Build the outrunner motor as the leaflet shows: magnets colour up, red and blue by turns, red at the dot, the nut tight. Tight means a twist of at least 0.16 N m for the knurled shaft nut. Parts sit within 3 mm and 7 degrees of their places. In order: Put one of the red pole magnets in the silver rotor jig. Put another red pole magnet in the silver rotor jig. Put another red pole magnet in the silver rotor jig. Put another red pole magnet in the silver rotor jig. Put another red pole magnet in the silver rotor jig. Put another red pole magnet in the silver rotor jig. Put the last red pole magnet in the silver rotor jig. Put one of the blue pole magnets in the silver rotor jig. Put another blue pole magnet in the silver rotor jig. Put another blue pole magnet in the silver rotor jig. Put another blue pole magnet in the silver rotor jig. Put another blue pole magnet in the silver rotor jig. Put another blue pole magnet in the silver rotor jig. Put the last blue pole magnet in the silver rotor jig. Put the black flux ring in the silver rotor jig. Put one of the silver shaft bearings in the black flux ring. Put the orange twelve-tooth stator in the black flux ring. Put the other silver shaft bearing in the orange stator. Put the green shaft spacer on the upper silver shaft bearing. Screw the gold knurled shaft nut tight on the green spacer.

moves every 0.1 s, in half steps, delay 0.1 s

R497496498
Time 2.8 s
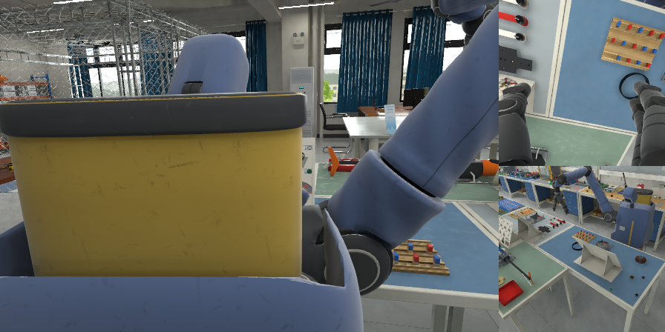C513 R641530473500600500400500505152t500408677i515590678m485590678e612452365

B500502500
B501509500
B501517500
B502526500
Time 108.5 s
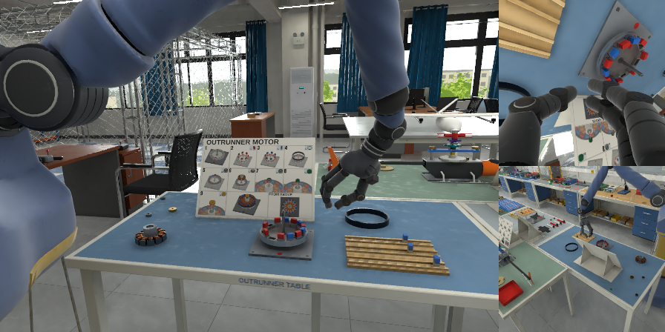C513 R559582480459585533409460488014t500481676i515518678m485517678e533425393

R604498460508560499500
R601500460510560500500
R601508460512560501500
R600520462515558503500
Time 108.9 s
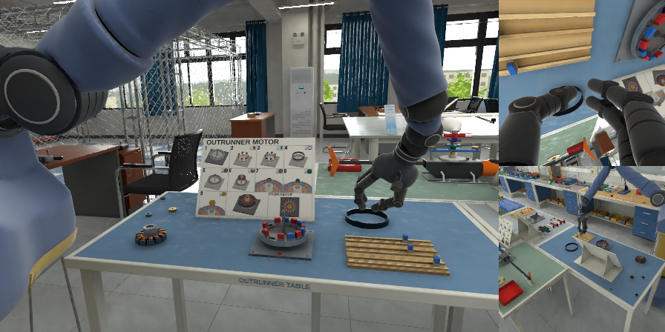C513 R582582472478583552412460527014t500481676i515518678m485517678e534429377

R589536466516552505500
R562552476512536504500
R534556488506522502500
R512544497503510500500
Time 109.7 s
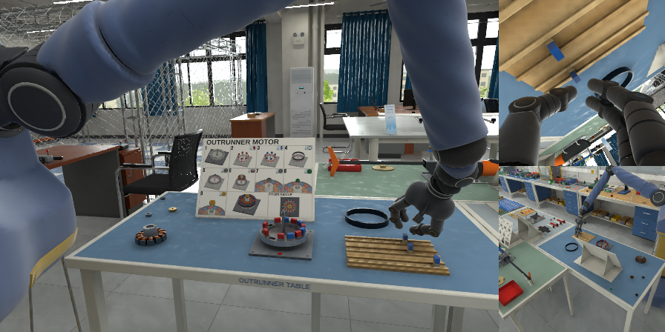C513 R604595465498576565431452554014t500481676i515518678m485517678e540446365

R497498500
hold
hold
R497496500
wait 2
R498504499
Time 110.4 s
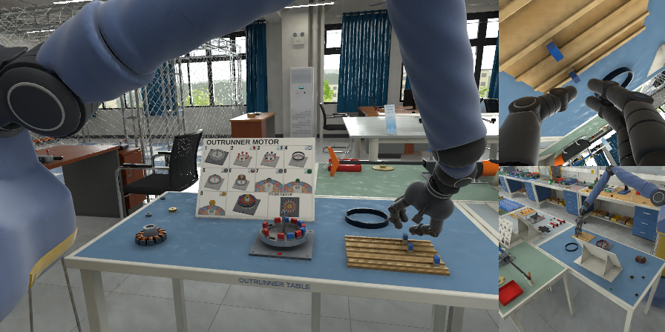C513 R603596465498576565431452554014t500481676i515518678m485517678e540446365

R498514499
R498520499
R497520500t500504500i500496500m500496500
R497516500t500505500i500495500m500495500
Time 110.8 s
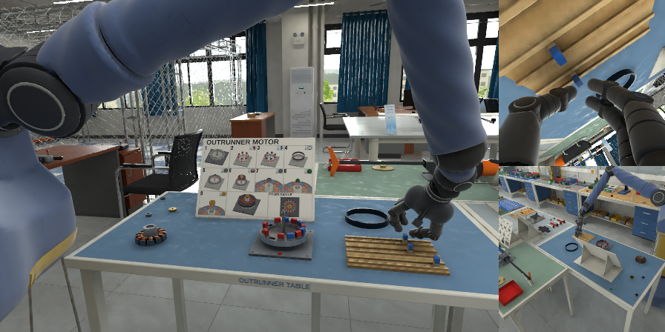C513 R604599465498576565431452554014t500481676i515518678m485517678e541448365

R498510499t500505500m500495500
Rt500505500i500495500m500495500
Rt500500501i500495500m500495500
Rt500501500i500499500m500499500
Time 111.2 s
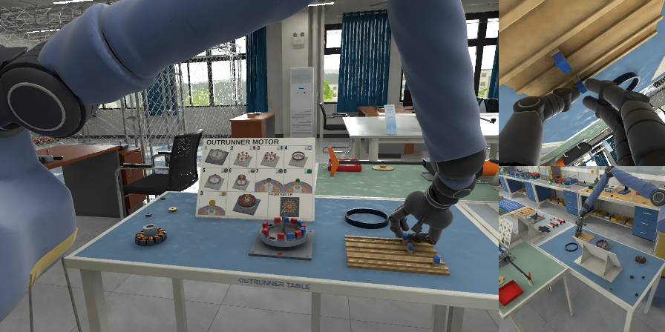C513 R604602465498576565431452554004t500487677i515513678m485512678e542450366

Rt500504498i500497498m500498499
Rt500508496i500495497m500496497
Rt500510495i500493496m500494497
hold
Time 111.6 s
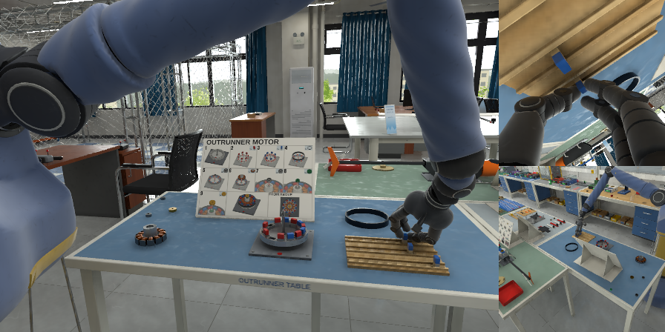C513 R604602465498576565431452554000t500488676i515513678m485508677e542451366

Rt500507497i500491497
hold
hold
R500496497
hold
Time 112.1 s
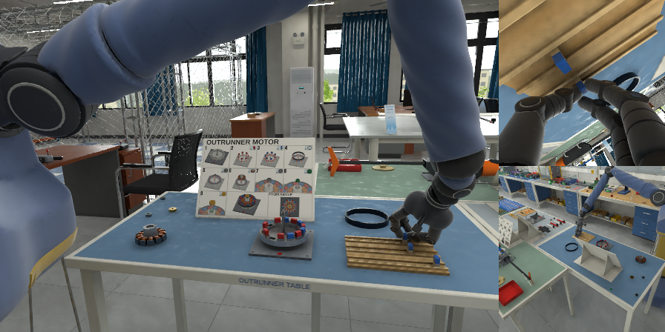C513 R604602465498576565431452554000t500489675i515513678m485504675e542450366

hold
hold
R497484498
R496470499
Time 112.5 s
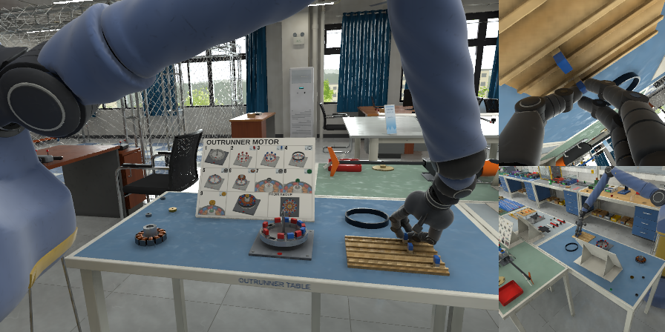C513 R604601465498576565431452554000t500489675i515513678m485504675e542450366

R490442500498496496500e488466503
R479424505495488494500e481450506
R459428512487474488500e479444515
R438444517479460485500e480440537
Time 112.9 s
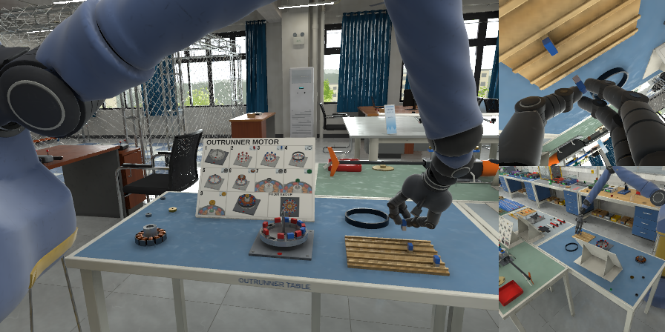C513 R601590465497578563426456551000t500489675i515513678m485504675e538441365

R430462521476450482500e482442561
R426480523477446483500e491464556
R422492525476444485500e499488539
R422496522478444489500e506502529
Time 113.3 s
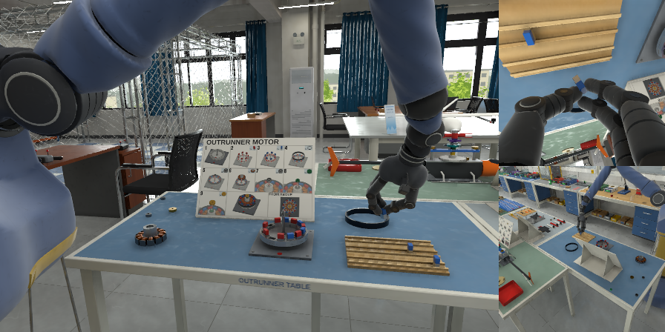C513 R586584469489588547407474526000t500489675i515513678m485504675e533428374

R426496520480446490500e510510530
R429496519480446493500e513512537
R429496519484446495500e508502560
R430496521484446498500e502490581
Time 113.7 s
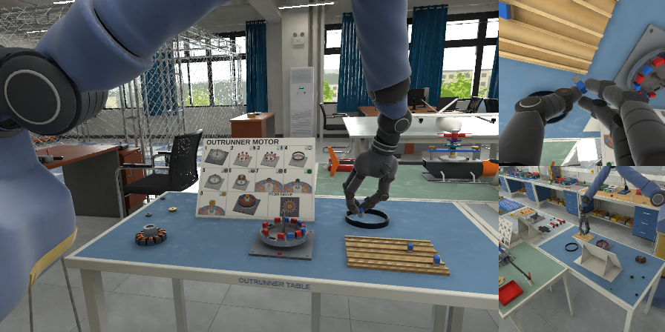C513 R570583474480594527402482490000t500489675i515513678m485504675e533427380

R431496519484448501500e497486592
R434496519486450502500e493486597
R434496519488448503500
R433496517488448506500
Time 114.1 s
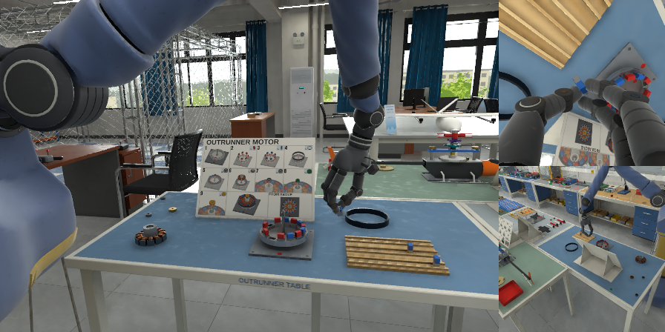C513 R556584478474596508412480456000t500489675i515513678m485504675e531422397

R430498518488448509500e488500601
R425496522488442513500e498518590
R415496524487436518500e508536588
R411498526488434523500e507544592
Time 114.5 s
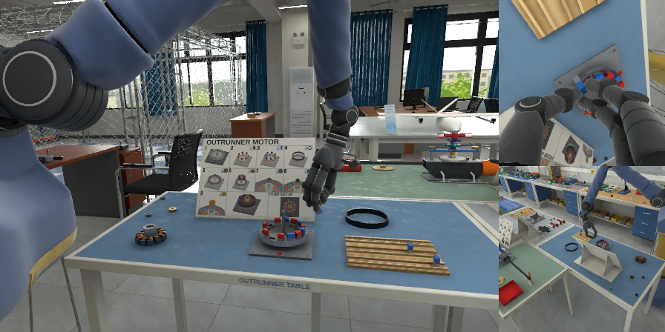C513 R540583482468594487440469427000t500489675i515513678m485504675e528420417

R412498525488436526500e503548597
R416498523490440527500e498546600
R419498522491444528500e491544603
R422498522492448531500t500506498i500490496e478538611
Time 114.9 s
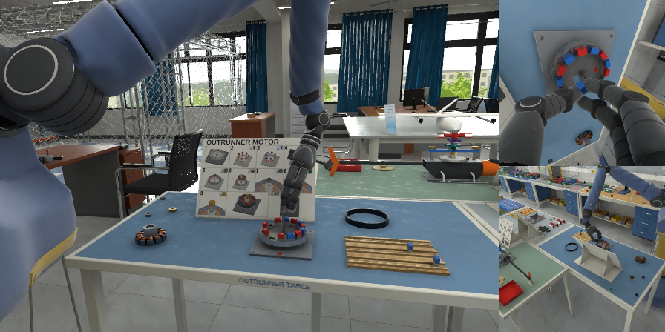C513 R522584487462585464485456412000t500489675i515513678m485504675e528427435

R430498518491456528500e461524613
R453498513495470521500
R474498505498486513500
R491502498501496506500
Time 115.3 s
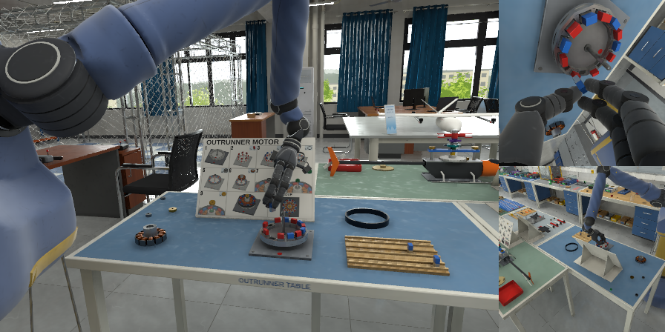C513 R509584490461576448519452414000t500489676i515513678m485504675e522431455

R498512496
R500530497500500500500
R498542499
R498536499
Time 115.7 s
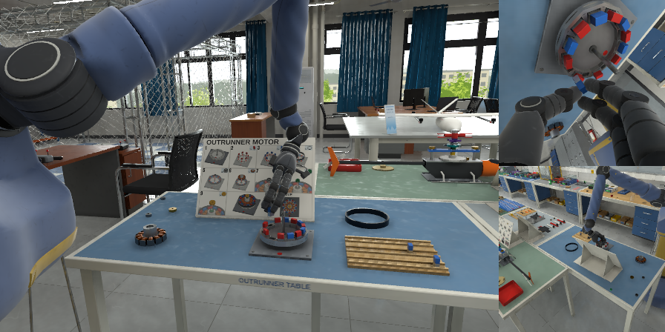C513 R509589490460575448521452415000t500489676i515513678m485504675e522434458

R498520499
R498506499
hold
hold
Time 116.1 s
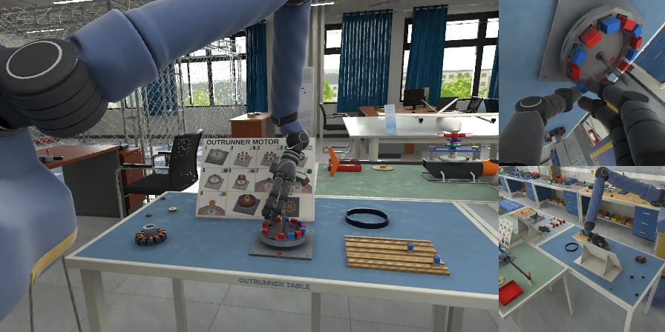C513 R509593490460575448520452415000t500489676i515513678m485504675e523438460

R497496498501500498500
R494496498498500496500
R491496498498500493500
R493498500
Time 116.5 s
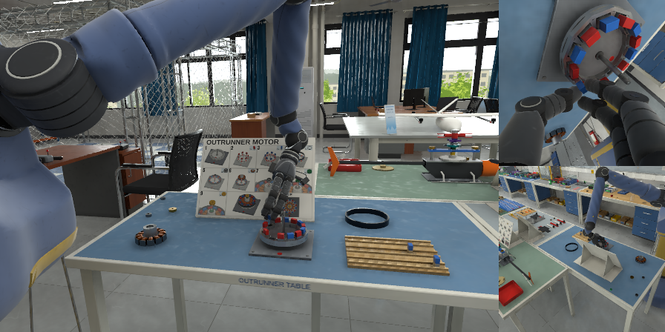C513 R509593490461576448520451415000t500489676i515513678m485504675e523437461

R497500498
R500504497
R498506499
R498508499
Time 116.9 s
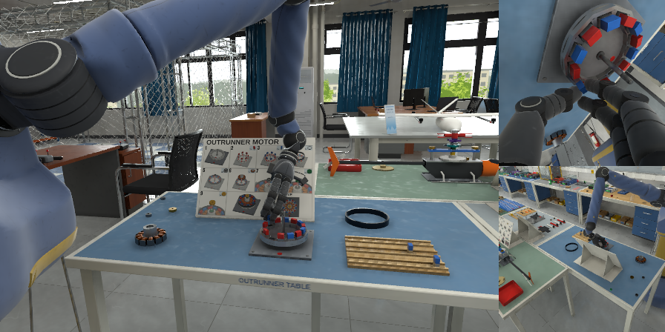C513 R508594490462576447519450415000t500489676i515513678m485504675e522438461

R497508498
R497508498
R498506496
hold
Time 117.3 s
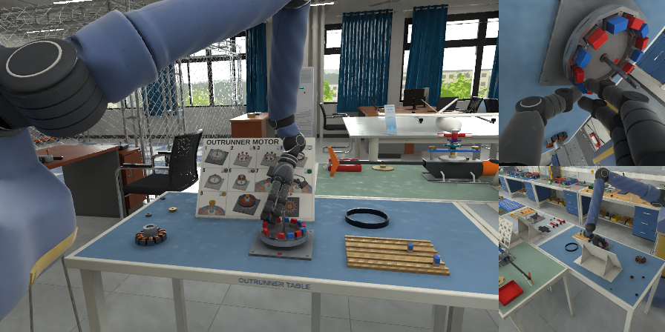C513 R508597490462576447519450415000t500489676i515513678m485504675e523439462

R498498499
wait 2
R498496499t500504499i500493497
R498494499t500501500i500498500
Rt500499500i500501500m500501500
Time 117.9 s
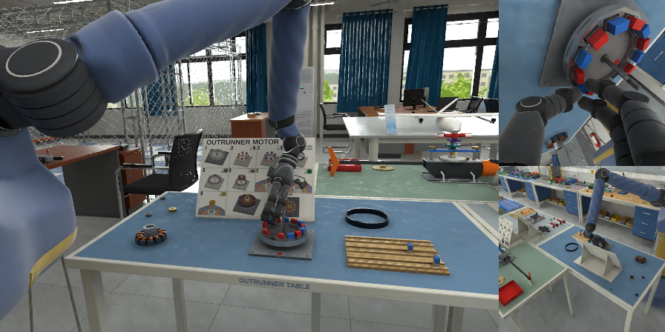C513 R508597490462576447519450415000t500489676i515513678m485504675e523440462

Rt500498500i500502500m500503500
Rt500496499i500503499m500504500
Rt500495500i500504500m500507501
Rt500494500i500504500m500508502
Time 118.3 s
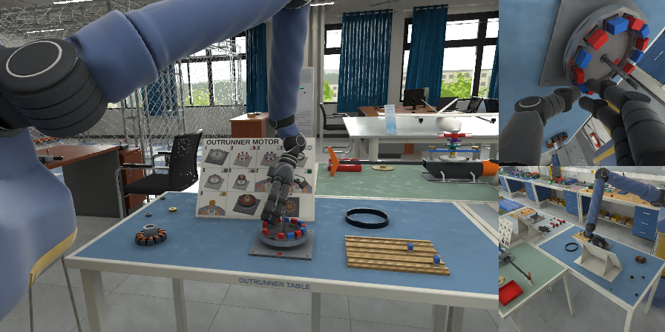C513 R508597490462576447519450415002t500487676i515515678m485506675e523439462

R497494498i500501500m500508502
R497486498
R500474497m500504501
R505448494500504497500t500500501
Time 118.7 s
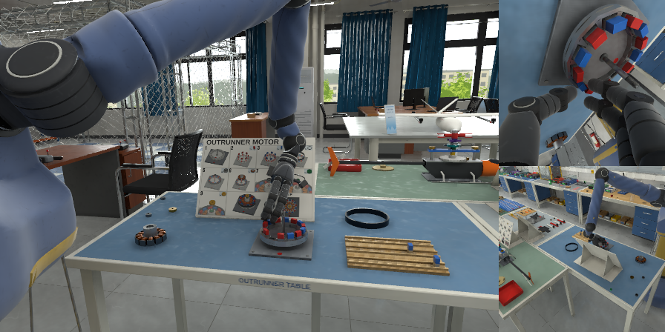C513 R508596490462576447519450415013t500481676i515518678m485515677e523439462

R511428488500508493500
R524426481504516488500
R537438473505526484500e512458427
R545446469503530482500e497448436
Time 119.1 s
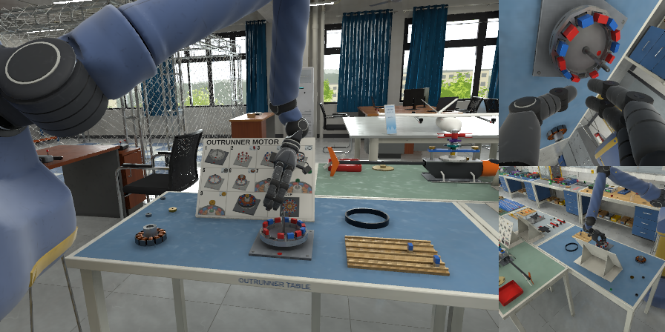C513 R511583488463579451510451413014t500481677i515518678m485517678e523430451

R554454467504534478500e488444439
R562466463505540476500e491450428
R565476456508544476500e493456425
R574484450509552477500e492458420
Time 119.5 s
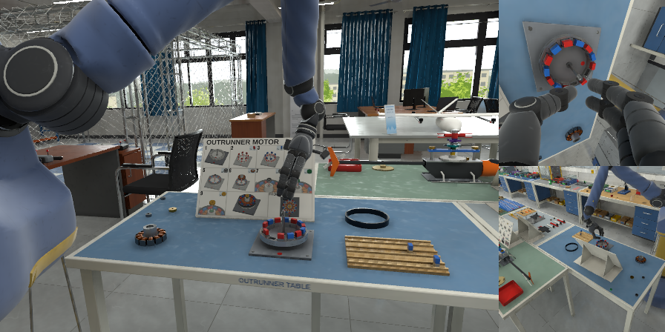C513 R521575483464585462485454412014t500481677i515518678m485517678e522418434

R583492444512560477500e490460418
R593496442514566478500e490466418
R598496438515572479500e490470423
R599496436517574483500e492478430
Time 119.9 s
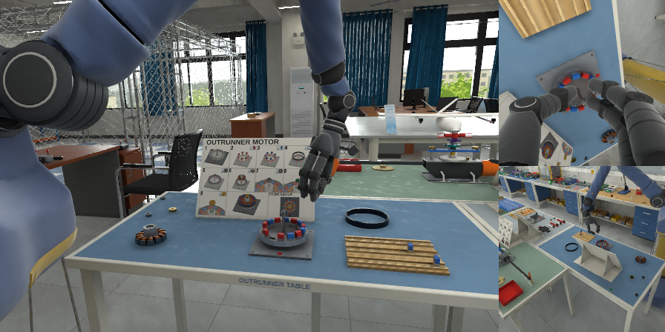C513 R541573471468594486438468428014t500481677i515518678m485517678e520408415

R599496436519574487500e497488436
R599498436520576493500e504500444
R600498435521576498500e512512449
R600498435525574503500e523524452
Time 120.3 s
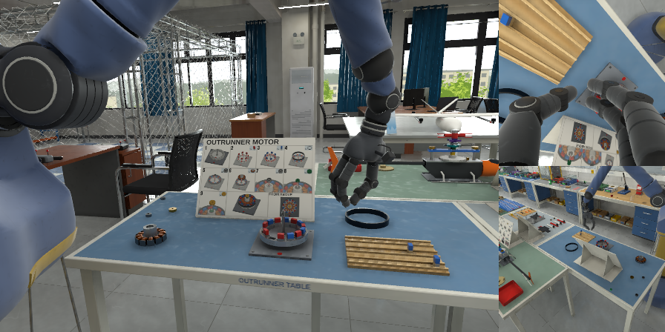C513 R563573459476596514407482470014t500481677i515518678m485517678e517403401

R599500436527574507500e532538454
R601512437527572510500e546558454
R601532437528570516500e564584457
R598552438530568520500e578608465
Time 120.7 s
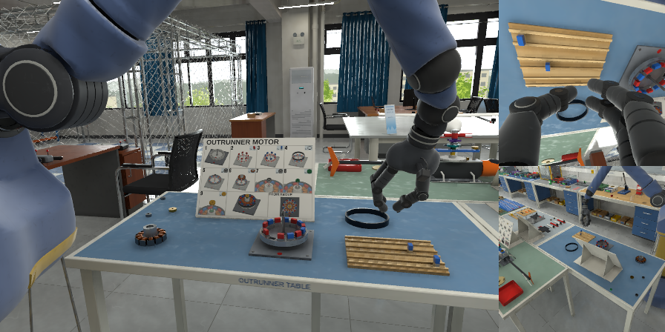C513 R583573447485591538403479514014t500481677i515518678m485517678e522409392

R591570440532562521500e583630474
R570576455527548517500e575632476
R543574472519530511500e559614471
R519556487511516505500
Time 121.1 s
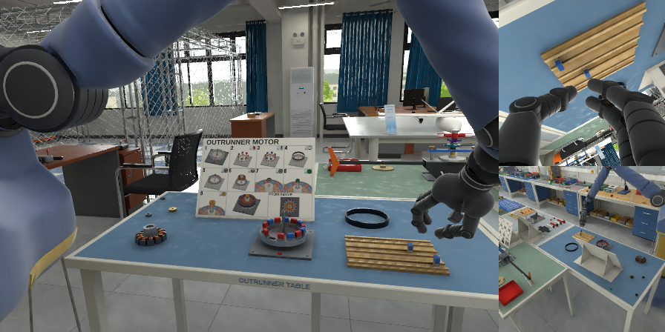C513 R605587434496579562426456551014t500481677i515518678m485517678e536431386

R505534496
R498514499501502498500
R497504500
hold
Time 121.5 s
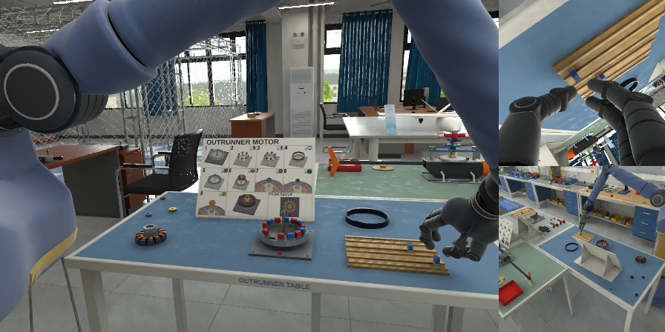C513 R608595433498575566431452554014t500481677i515518678m485517678e541440383

hold
hold
hold
R496504499
R496512499
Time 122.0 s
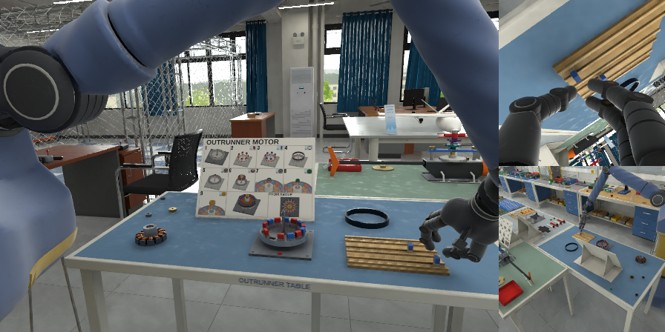C513 R608596433499575566431452554014t500481677i515518678m485517678e541440383

R497518498
R498520499t500505500i500496500m500496500
R498518499t500506500i500495500
R498510499t500506500i500495500m500495500
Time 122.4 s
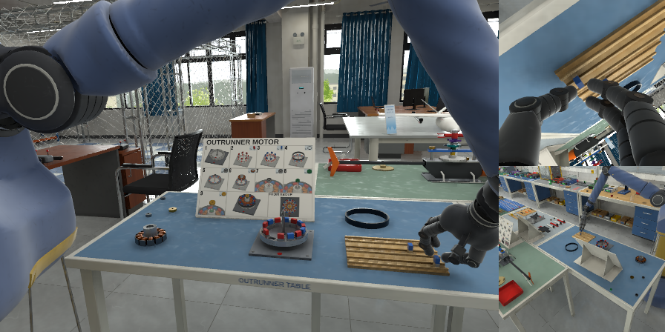C513 R608600433498575566431452554012t500482677i515517678m485517678e542443383

R498502499t500506500i500495500m500495500
Rt500501500i500499500m500495500
Rm500495500
Rt500504499i500497499m500499500
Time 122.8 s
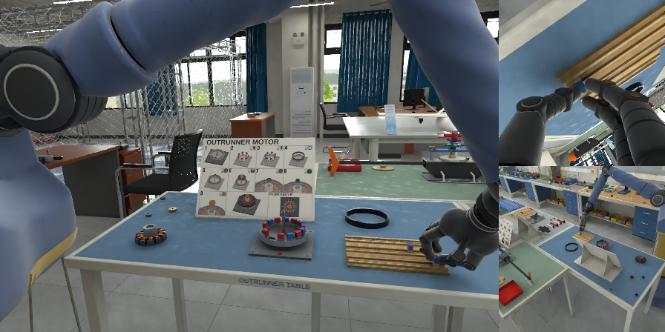C513 R608601433499575566431452554002t500488677i515514679m485511678e543445383

Rt500508497i500494498m500498499
Rt500511496i500491497m500496498
R497494500t500510495i500490496m500495497
R497486500t500510496i500488496
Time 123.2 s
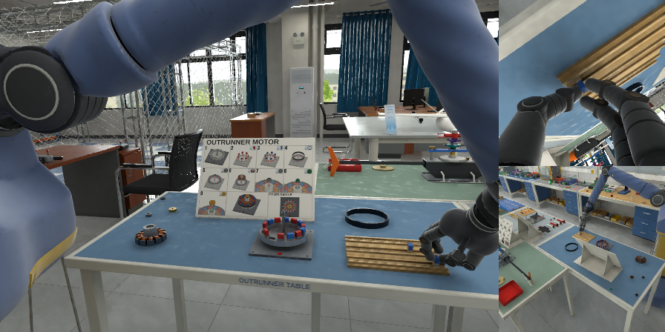C513 R608602433499575566431452554000t500490677i515514679m485507677e543445383

R497470500
R490442503
R477418508i500488495
R446408520500498500500e465428514
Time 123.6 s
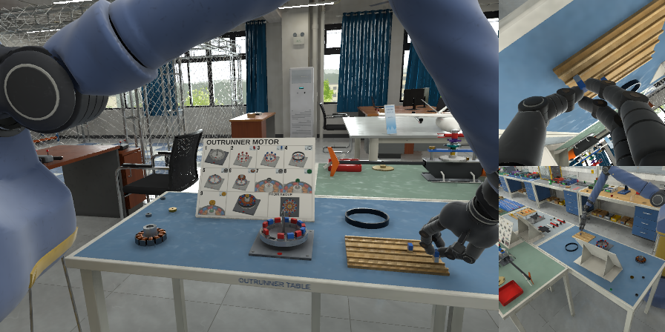C513 R607596433499575566431452554000t500491676i515514679m485505676e540440383

R416412533500494500500e458420524
R396436543499492502500e460430528
R387460549499492502500e468448526
R384484549500492503500e477464528
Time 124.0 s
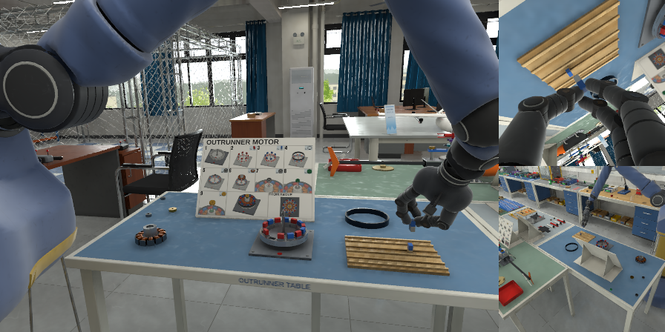C513 R592579440497576565429453552000t500491676i515514679m485505676e530420387

R384494549502490501500e483474527
R384498549502490501500e485480527
R383496548500492500500e485480527
R383496548499492502500e487482525
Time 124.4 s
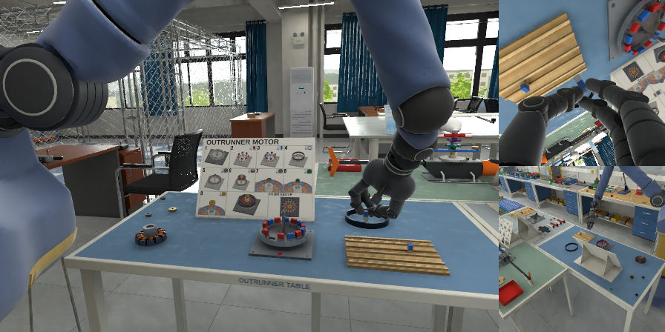C513 R567577451494576565426453548000t500491676i515514679m485505676e524411394

R383496548500492503500e489486525
R383498548502492501500e491492526
R384496546502492501500e491492523
R384496546499490502500e493494522
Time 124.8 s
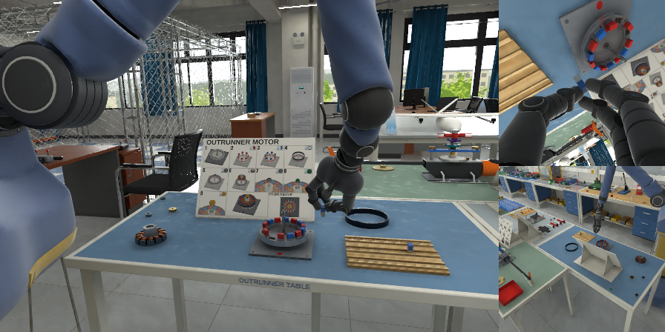C513 R542577462490576565424453544000t500491676i515514679m485505676e519405400

R383498548499490502500e498498523
R387508546502492501500e508512526
R396524543502492501500e524530525
R423544530e542552521
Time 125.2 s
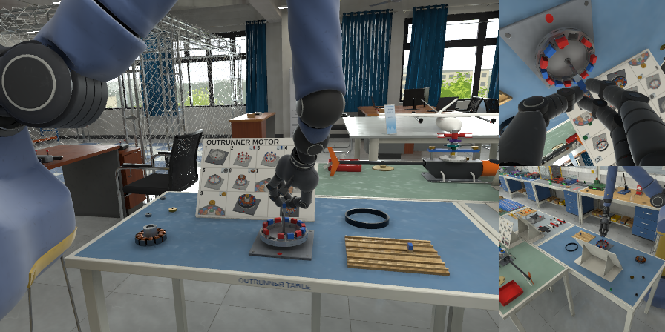C513 R518578472486576564422452540000t500491676i515514679m485505676e518404405

R451554519
R475546507500498500500t500507497i500487495
R490526500
R494508498
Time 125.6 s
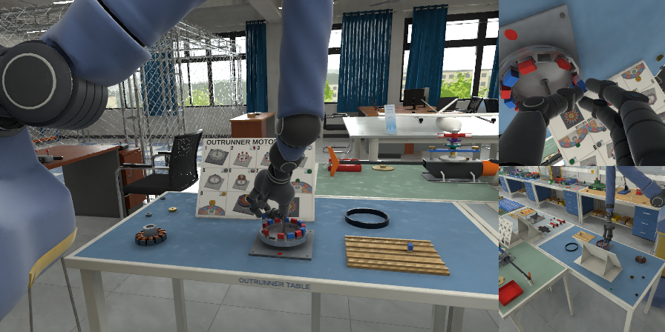C513 R506589477485576564421452538000t500491676i515514679m485505676e526414408

hold
hold
hold
hold
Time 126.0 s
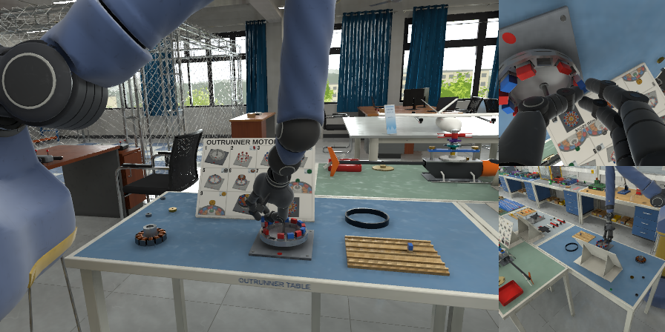C513 R505590477484576563420452537000t500491677i515514679m485505676e527416408

hold
R500498497
R500498497
hold
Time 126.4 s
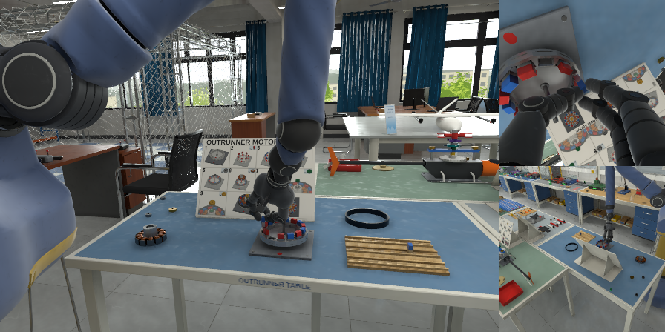C513 R506590477484576563421452537000t500491677i515514679m485505676e527416408

hold
R500498497502500501500
R500498497500500503500
R501498498500500503500
hold
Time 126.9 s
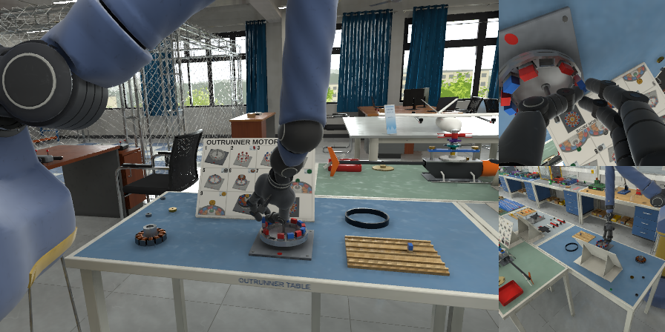C513 R506590477483575564421451537000t500491677i515514679m485505676e527417408

R498500499
R497504498
R497508498
R500510497
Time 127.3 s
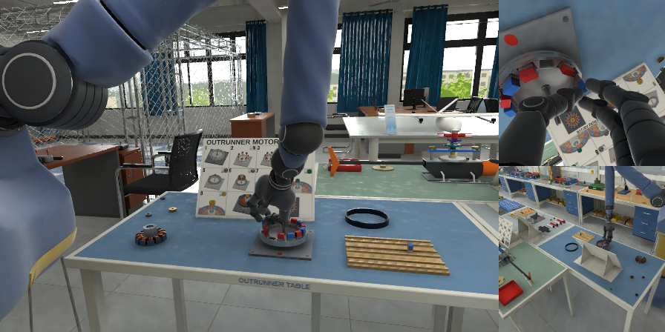C513 R506592477483575564421451537000t500491677i515514679m485505676e528418408

R500508497
R498508499
R498508499
R498508499
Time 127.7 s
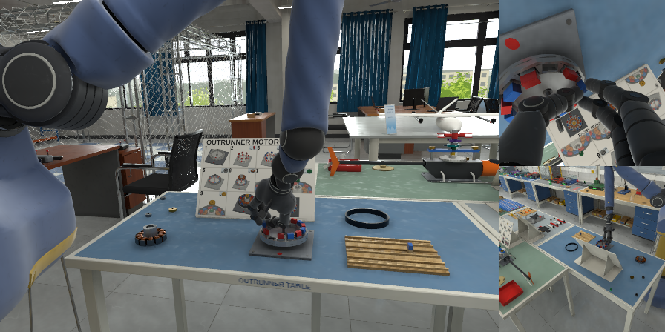C513 R506594477483575564421451537000t500491677i515514679m485505676e530420407

R497508498
R497508498e510518507
R498494499e503504500
hold
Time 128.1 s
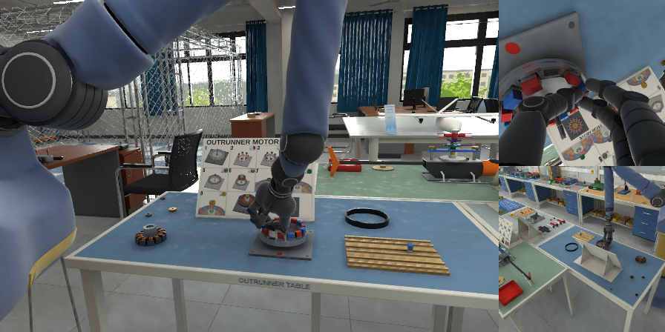C513 R506596477483575564421451537000t500491676i515514679m485505676e532423408

hold
hold
hold
Ri500486494
